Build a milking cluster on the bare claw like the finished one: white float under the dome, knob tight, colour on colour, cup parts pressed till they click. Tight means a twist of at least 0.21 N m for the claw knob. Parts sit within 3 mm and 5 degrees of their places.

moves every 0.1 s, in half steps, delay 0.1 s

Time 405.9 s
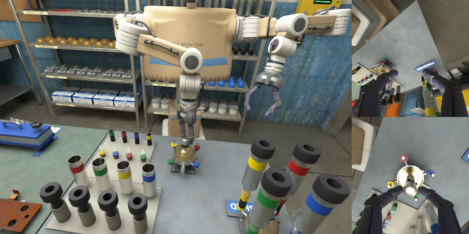C533 R515617396500600500535500406033t500475646i500524646e468527409 L584589407479594472580500440054t500536646i500465647e646515447

R497498503500434500500e508482501
R497498503499402498500
R497498503499386498500
R497496503500384500500
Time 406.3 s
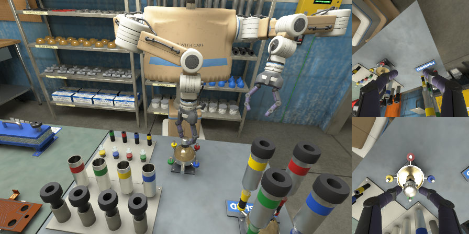C533 R515617396500600500568500427036t500474646i500526646e468524409 L584589407479594472580500440054t500536646i500465647e646515447

R497496503500386500500e515472508
R498498501500386500500
R497498503500388500500
R497496503500386500500
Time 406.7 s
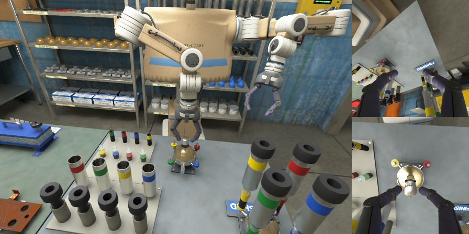C533 R515617396500600500600500499036t500473646i500526646e470519410 L584589407479594472580500440054t500536646i500465647e646516447

R498496504500386500500e504494502
R500498503500388500500
R498498501502386499500e503504500
R496498501500386500500e499506498
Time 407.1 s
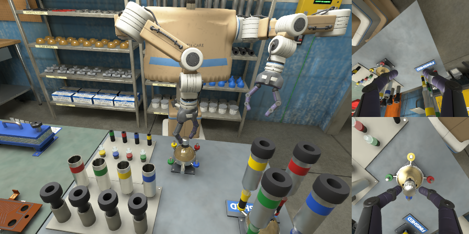C533 R515617396500600500570500571036t500473646i500526646e471517411 L584589407479594472580500440054t500536646i500465647e646515447

R497498503499386498500
R497498503499386498500e504500502
R497496503500384500500e503506500
R497496503500388500500
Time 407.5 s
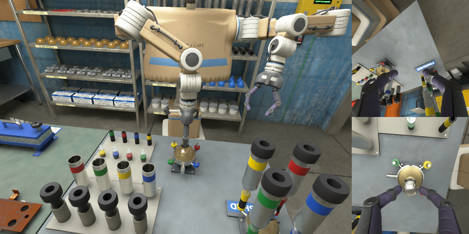C533 R515617396500600500497500600036t500473646i500526646e471516411 L584589407479594472580500440054t500536646i500465647e646515447

R498498501500384500500e503502500
R500498503500386500500e502508499
R498498504500386500500
R497496503499388498500e500500500
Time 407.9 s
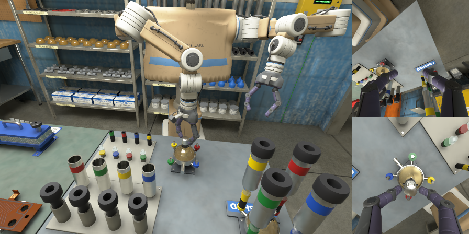C533 R515617396500600500426500568036t500473646i500526646e471517411 L584589407479594472580500440054t500536646i500465647e646515447

R497496503499384498500e500502500
R497498503500384500500e503504500
R496498501500386500500e504498502
R498498501500384500500e503502500
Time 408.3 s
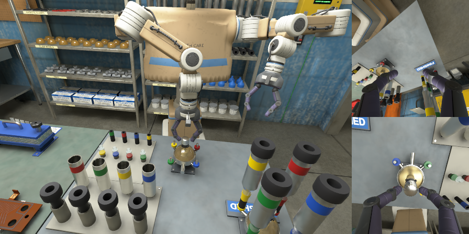C533 R515617396500600500400500495036t500473646i500526646e471517411 L584589407479594472580500440054t500536646i500465647e646516447

R498498501500388500500e499504498
R498498501500398500500
R497496503500414500500
R498496504500440500500
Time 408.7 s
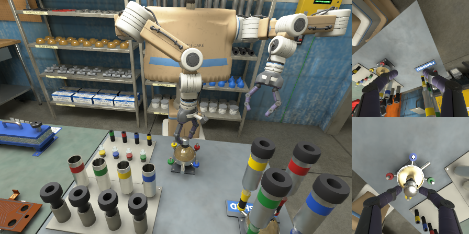C533 R515617396500600500433500426036t500473646i500526646e471516411 L584589407479594472580500440054t500536646i500465647e646515447

R498498504500472497500
hold
R496498501500500500500
hold
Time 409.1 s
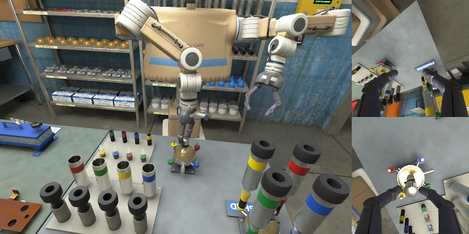C533 R515617396501600500455501411036t500473646i500526646e472514412 L584589407479594472580500440054t500536646i500465647e646515447

hold
Rt500504500i500496500
hold
Rt500504500
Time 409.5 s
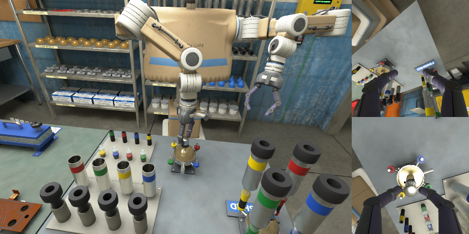C533 R515617396500600500455500411035t500474646i500525646e472514412 L584589407479594472580500440054t500536646i500465647e646515447

Rt500504500i500496500
Rt500504500
Rt500500501i500501500
Rt500509497i500486496
Rt500519492i500472488
Rt500526487i500463481
hold
R500496503500512500500t500526488i500464481
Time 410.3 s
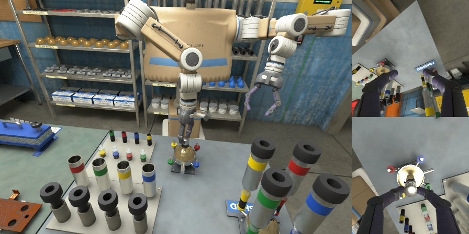C533 R515617396500600500455500411023t500480645i500520646e472514412 L584589407479594472580500440054t500536646i500465647e646515447

R498496501500536500500t500526488
R498496501500564500500i500463481
R498496501500594500500
R498496501500610500500
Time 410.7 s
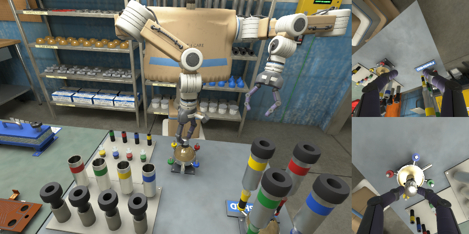C533 R515617396500600500430500429023t500481645i500520646e472516411 L584589407479594472580500440054t500536646i500465647e646515447

R498496501499620498500
R498496501500620500500
R497496503500618500500
R497496503500618500500
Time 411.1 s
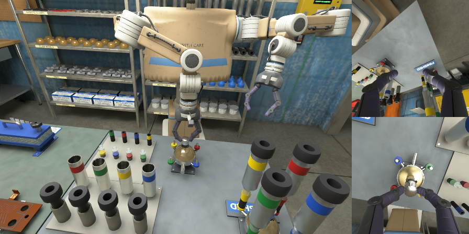C533 R515617396500600501400500504023t500481645i500520646e469522410 L584589407479594472580500440054t500536646i500465647e646515447

R497496503500618500500e497514497
R497496503500618500500e502502499
R497496503500620500500
R498496504500616500500e503502500
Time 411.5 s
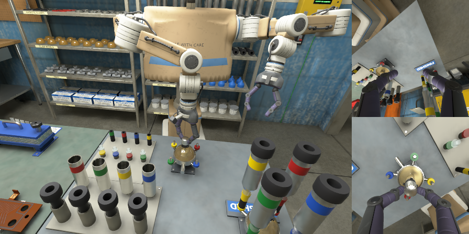C533 R515617396500600500436500577023t500481645i500520646e468525409 L584589407479594472580500440054t500536646i500465647e646515447

R498496504500618500500e505494503
R498496504500616500500
R498496504500618500500e503502503
R498496504500620500500e506496500
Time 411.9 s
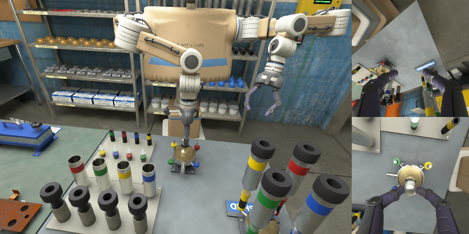C533 R515617396500600500513500599023t500480645i500520646e468525409 L584589407479594472580500440054t500536646i500465647e646515447

R498496504501618502500e508500501
R498496504502618499500e501500502
R498496504500618500500e504498499
R498496504500618500500e503502500
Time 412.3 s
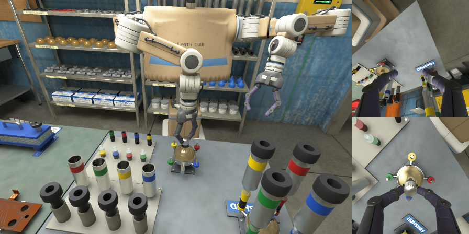C533 R515617396500600500582500557023t500480646i500520646e468525409 L584589407479594472580500440054t500536646i500465647e646515447

R498496504500620500500e501504502
R500496503500618500500e506500500
R500496503500620500500e506500500
R500496503500620500500e504500502
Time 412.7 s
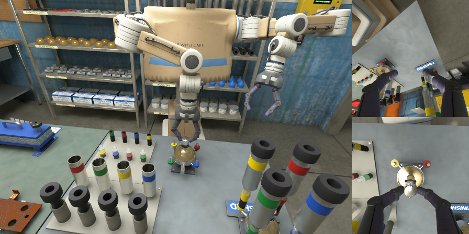C533 R515617396500600500597500477023t500480646i500519646e468525409 L584589407479594472580500440054t500536646i500465647e646515447

R500494503500618500500
R500494503500606500500e500514500
R500496503499588498500e500504500
R498496504499560498500
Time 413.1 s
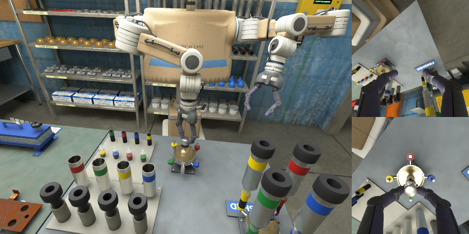C533 R515617396500600500553501415023t500480646i500520646e468527409 L584589407479594472580500440054t500536646i500465647e646516447

hold
R498496501500508500500
hold
hold
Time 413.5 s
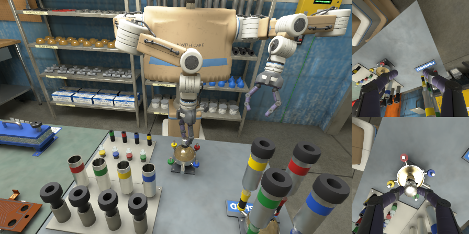C533 R515617396500600500535500406023t500480646i500520646e468527409 L584589407479594472580500440054t500536646i500465647e646515447

hold
Rt500514495i500480492
Rt500501500i500499500
Rt500498500i500502500
Rt500496500i500504500
Rt500495500i500505500
Rt500495500
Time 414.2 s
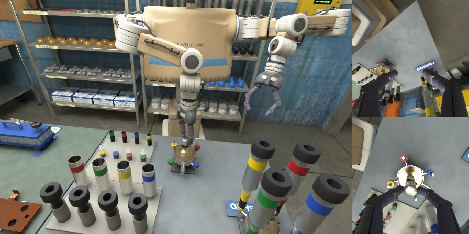C533 R515617396500600500535500406030t500476646i500523646e468527409 L584589407479594472580500440054t500536646i500465647e646515447

Rt500497500
Rt500499500
R497496503500476500500e506490500
R498496504500434500500
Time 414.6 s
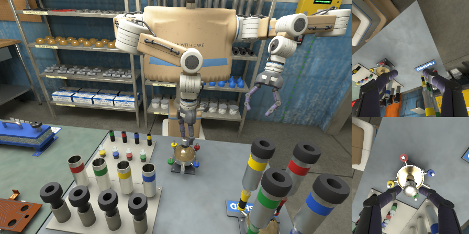C533 R515617396500600500536500407037t500473646i500526646e468527409 L584589407479594472580500440054t500536646i500465647e646515447

R497496503500400500500
R497498503502388499500e510474505
R498498501502386499500
R498498501499386498500
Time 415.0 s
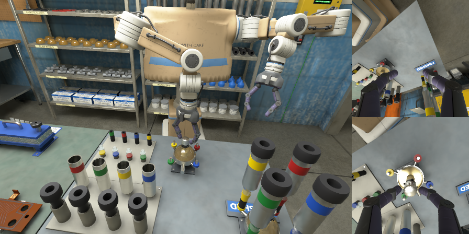C533 R515617396500600501587500450037t500473646i500526646e469522409 L584589407479594472580500440054t500536646i500465647e646515447

R497498503499384498500
R497496503500386500500
R497496503500384500500
R498498504500388500500e504498502
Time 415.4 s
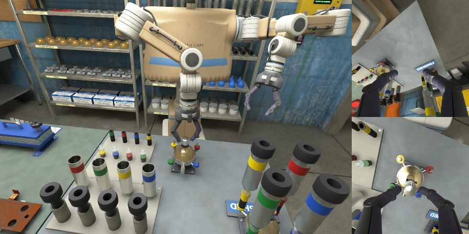C533 R515617396500600500596500528037t500473646i500526646e471517411 L584589407479594472580500440054t500536646i500465647e646515447

R497498503500386500500e499506498
R497498503500386500500e499506498
R497496500499386498500e504500502
R498496501500388500500e503502500
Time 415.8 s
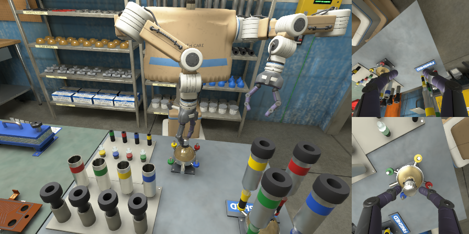C533 R515617396500600500546500589037t500473646i500526646e471517411 L584589407479594472580500440054t500536646i500465647e646516447

R497498503500388500500e503502500
R498498504500386500500e503502500
R497498503499384498500e504500502
R498496501499384498500e500502500
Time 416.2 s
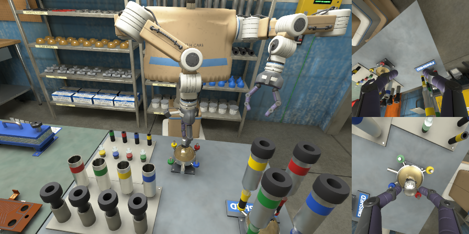C533 R515617396500600500468500595037t500473646i500526646e471517411 L584589407479594472580500440054t500536646i500465647e646515447

R497498503500386500500e504500502
R497498503500388500500e503504500
R498498501500386500500e503502500
R498498501499386498500e499504498
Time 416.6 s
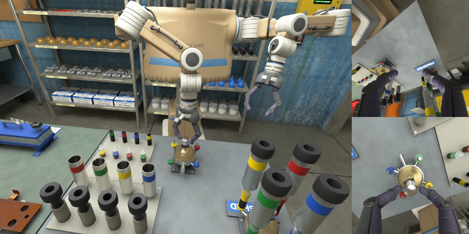C533 R515617396500600500410500543037t500473646i500526646e471516411 L584589407479594472580500440054t500536646i500465647e646515447

R497496503499386498500e504500502
R498496504500388500500e503504500
R498498504500384500500e503504500
R498498501500386500500e503502500
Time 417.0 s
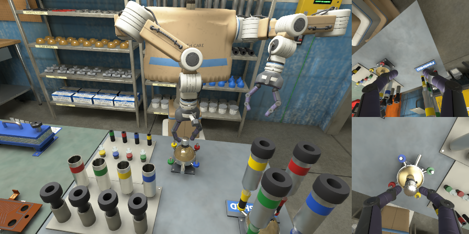C533 R515617396500600500406500465037t500473646i500526646e471516411 L584589407479594472580500440054t500536646i500465647e646516447

R496498501500396500500e503504500
R498496501500414500500
R497498503500442500500
hold
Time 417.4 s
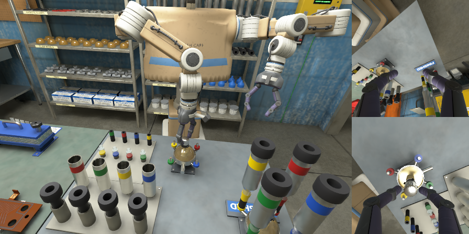C533 R515617396500600500449500414037t500473646i500526646e471516411 L584589407479594472580500440054t500536646i500465647e646515447

R497498503499492498500
hold
hold
hold
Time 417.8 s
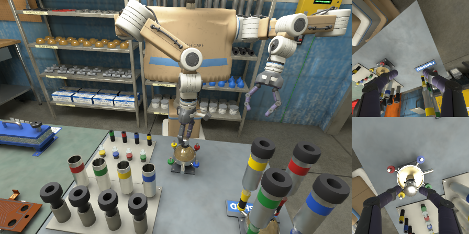C533 R515617396500600500455500411037t500473646i500526646e471516411 L584589407479594472580500440054t500536646i500465647e646515447

Rt500505500i500495500
hold
Rt500505500
Rt500505500i500495500
Rt500505500i500495500
Rt500507498i500490497
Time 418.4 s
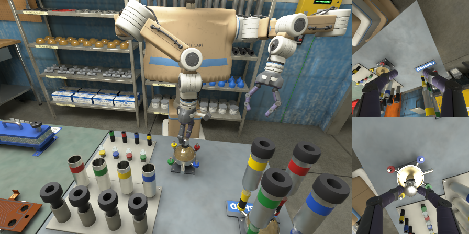C533 R515617396500600500455500411026t500479646i500521647e471516411 L584589407479594472580500440054t500536646i500465647e646515447

Rt500521490i500469485
Rt500534480i500453469
R498496501500512500500t500537477i500450463
R498496501500536500500i500449463
R498496501500564500500t500536478
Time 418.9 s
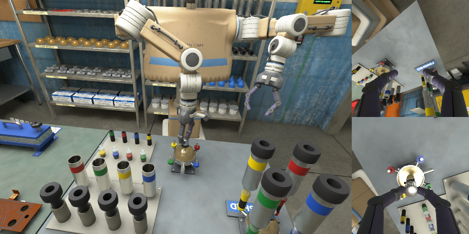C533 R515617396500600500450500413021t500482645i500520646e471516411 L584589407479594472580500440054t500536646i500465647e646515447

R497496503500590500500
R497496503500606500500
R497496503500610500500
R497496503500612500500
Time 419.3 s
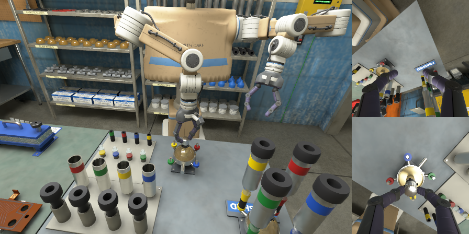C533 R515617396500600500408500460021t500482645i500520646e470520410 L584589407479594472580500440054t500536646i500465647e646515447

R497496503500612500500 L497496503
R497494503500612500500
R497494503500612500500e500510497
R498496504500612500500e504500502
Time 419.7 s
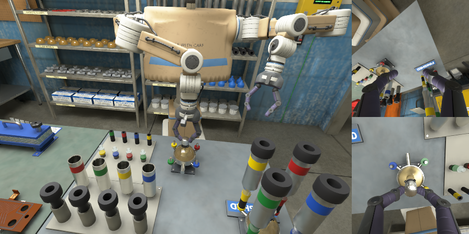C533 R515617396500600500407500537021t500482645i500519646e468525409 L584589407479594472580500440054t500536646i500465647e646515447

R498494504500610500500
R498494504500610500500e503500500
R498494504500612500500e504496502
R498494504500612500500e504492499
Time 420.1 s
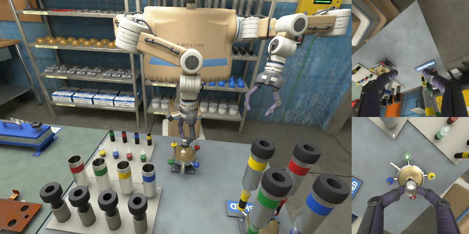C533 R515617396500600500459500591021t500482645i500519646e468526409 L584589407479594472580500440054t500536646i500465647e646515447

R498494504500614500500e503496497
R498494504500610500500e503498500
R498494504500610500500e502502499
R498494504500610500500e502502499
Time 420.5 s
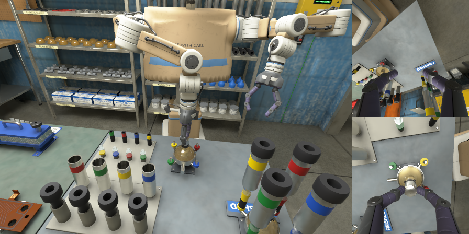C533 R515617396500600501537500593021t500481645i500519646e468525409 L584589407479594472580500440054t500536646i500465647e646515447

R500494503500610500500e504500502
R500494503500612500500e504498499
R500494503500614500500e504496502
R500494503500614500500
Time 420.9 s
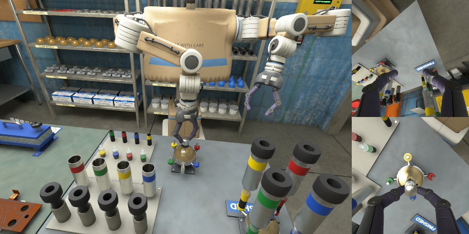C533 R515617396500600501592500540021t500481645i500519646e468525409 L584589407479594472580500440054t500536646i500465647e646515447

R500494503500610500500e503498500
R500494503500604500500
R500494503498584501500e507496502
R500494503500558500500e504492499
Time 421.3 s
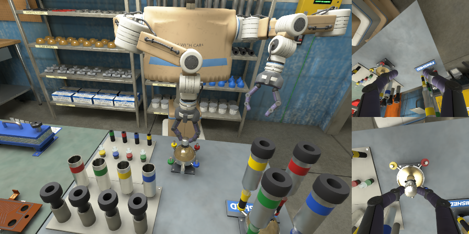C533 R515617396500600501595500468021t500481645i500519646e468525409 L584589407479594472580500440054t500536646i500465647e646515447

R500494503500530500500
hold
hold
Rt500529485i500459475
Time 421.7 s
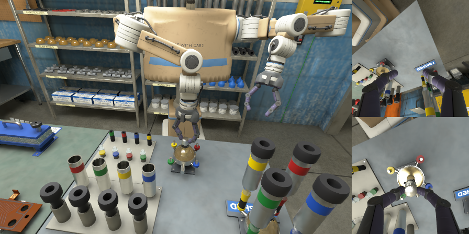C533 R515617396500600501588500452022t500481645i500520646e468524409 L584589407479594472580500440054t500536646i500465647e646515447

Rt500510496i500484494
Rt500499500i500501500
Rt500497500i500503500
Rt500496500i500505500
Rt500494500i500507500
Rt500494500
